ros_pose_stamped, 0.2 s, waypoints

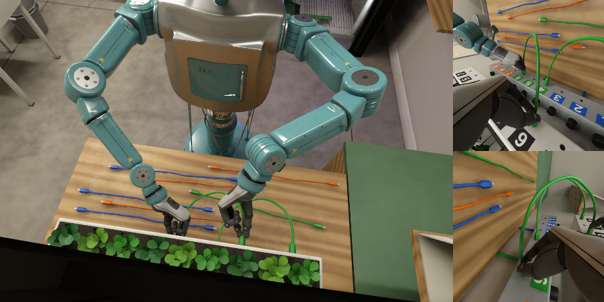R 666 -42 132, 76 1 -65, -2 100 0, 0, tips 17 37 125, 18 54 126, 7 45 63. L 647 139 292, 76 33 -56, 0 87 50, 0, tips 17 -36 126, 16 -52 126, 6 -45 63. Base. Camera 764 95 975, -44 -3 -90, -14 99 3
right_pose: {position: {x: 0.6662, y: -0.0424, z: 0.1323}, orientation: {x: -0.006, y: 0.908, z: 0.005, w: 0.418}}
right_gripper: {position: 0.0000}
right_thumb: {thumb_x: 0.0171, thumb_y: 0.0367, thumb_z: 0.1253}
right_index: {index_x: 0.0181, index_y: 0.0537, index_z: 0.1264}
right_middle: {middle_x: 0.0066, middle_y: 0.0447, middle_z: 0.0630}
left_pose: {position: {x: 0.6470, y: 0.1394, z: 0.2920}, orientation: {x: 0.108, y: 0.877, z: 0.235, w: 0.404}}
left_gripper: {position: 0.0000}
left_thumb: {thumb_x: 0.0172, thumb_y: -0.0356, thumb_z: 0.1256}
left_index: {index_x: 0.0164, index_y: -0.0523, index_z: 0.1258}
left_middle: {middle_x: 0.0061, middle_y: -0.0446, middle_z: 0.0632}
base: {forward: 0.0000, left: 0.0000, turn_left: 0.000}

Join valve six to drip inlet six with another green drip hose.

right_pose: {position: {x: 0.6816, y: -0.0472, z: 0.1304}, orientation: {x: -0.001, y: 0.906, z: 0.001, w: 0.423}}
right_thumb: {thumb_x: 0.0165, thumb_y: 0.0575, thumb_z: 0.1177}
right_index: {index_x: 0.0196, index_y: 0.0330, index_z: 0.1180}
right_middle: {middle_x: 0.0065, middle_y: 0.0447, middle_z: 0.0635}
left_pose: {position: {x: 0.6605, y: 0.1431, z: 0.2903}, orientation: {x: 0.107, y: 0.875, z: 0.237, w: 0.408}}
left_thumb: {thumb_x: 0.0167, thumb_y: -0.0576, thumb_z: 0.1175}
left_index: {index_x: 0.0202, index_y: -0.0329, index_z: 0.1183}
left_middle: {middle_x: 0.0061, middle_y: -0.0446, middle_z: 0.0631}
base: {forward: 0.0001, left: 0.0000, turn_left: 0.000}
